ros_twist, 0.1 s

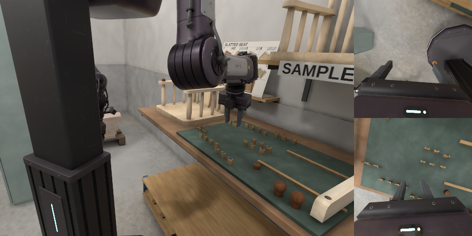R 391 -294 904, 25 -1 -97, -24 -97 -5, 38. L 187 270 758, -1 23 -97, -29 -93 -22, 110. Base. Camera -380 -408 1162, 86 40 -32, 43 -90 3

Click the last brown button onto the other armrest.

right_twist: {linear: {x: -0.150, y: -0.158, z: -0.100}, angular: {x: 0.01, y: 0.09, z: 0.08}}
right_gripper: {position: 0.038}
left_twist: {linear: {x: 0.001, y: -0.003, z: 0.001}, angular: {x: 0.00, y: 0.00, z: 0.00}}
left_gripper: {position: 0.110}
cmd_vel: {linear: {x: 0.000, y: 0.000}, angular: {z: 0.00}}
